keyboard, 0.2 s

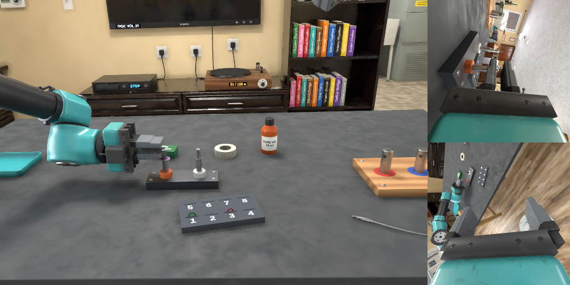R 91 10 124, 10 74 67, 63 47 -62, 94. L -126 274 655, 100 1 -7, 1 -100 -1, 12. Camera 1155, -1 38 93, 100 3 0

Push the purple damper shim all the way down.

L> f2
